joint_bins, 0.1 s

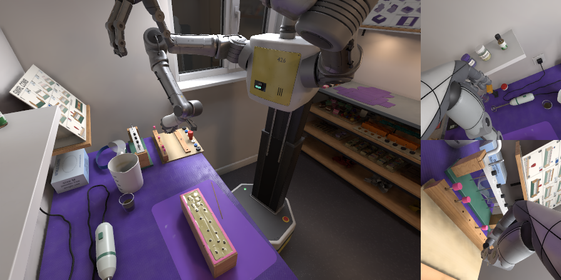R joints 90 53 -121 120 -130 94 -70, 463 -360 108, -22 -55 -81, 91 -42 4, 0, tips 17 38 134, 17 61 136, 7 47 73, -11 45 65. L joints 110 38 -62 88 78 -98 72, 675 -6 606, 0 0 -100, -100 0 0, 104, tips 9 10 133, 25 -112 135, 6 -113 135, -11 -113 131. Torso joints 881. Base. Camera 893 461 687, -54 -61 -58, -74 67 -1

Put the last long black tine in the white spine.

131 141 130 136 123 120 132 0 128 128 128 128 128 128 128 128 128 128 128 128 128 128 128 128 128 128 128 255 128 128 128 128 128 128 128 128 128 128 128 128 128 128 128 128
